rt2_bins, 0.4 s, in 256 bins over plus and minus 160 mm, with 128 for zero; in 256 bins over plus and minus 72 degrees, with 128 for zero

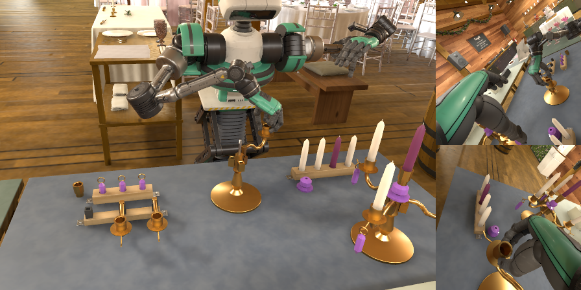R 429 -2 217, -9 8 -99, 47 88 3, 22, tips 14 23 125, 23 62 126, 6 58 125, -10 43 56, -22 42 51. L 382 263 392, 25 -44 -87, -43 75 -50, 96, tips 15 12 123, 21 -106 124, 4 -106 125, -13 -107 122, -28 -104 102. Base. Camera 1386 -409 716, -85 21 -49, 22 97 4

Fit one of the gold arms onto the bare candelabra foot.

0 129 128 112 130 129 128 237 128 128 128 128 128 128 128 128 128 128 128 128 128 128 128 128 128 128 128 128 128 0 128 128 128 128 128 128 128 128 128 128 128 128 128 128 128 128 128 128
